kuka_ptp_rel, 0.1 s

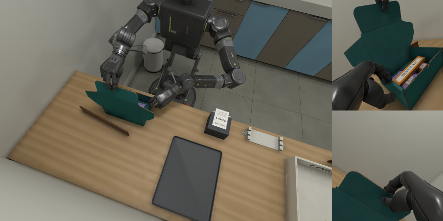R joints 81 13 -39 80 19 -77 33, 698 -86 1147, 51 4 -86, 86 7 51, 0, tips 15 41 124, 24 53 126, 6 53 125, -10 40 61, -21 39 55. L joints 69 39 -66 101 51 -43 47, 581 48 939, 18 -45 -88, -88 32 -35, 26, tips 15 -26 124, 23 -68 125, 6 -67 125, -10 -40 66, -22 -39 59. Torso joints 248. Base. Camera 1041 267 1772, -47 -14 -87, -39 92 7

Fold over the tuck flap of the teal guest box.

R: PTP_REL {A1 -3.40, A2 1.61, A3 -0.35, A4 5.05, A5 -4.17, A6 2.31, A7 2.45}
R: SET_ring({ring_x 0.1, ring_y 0.4, ring_z -1.3})
L: GRIP(11.3)
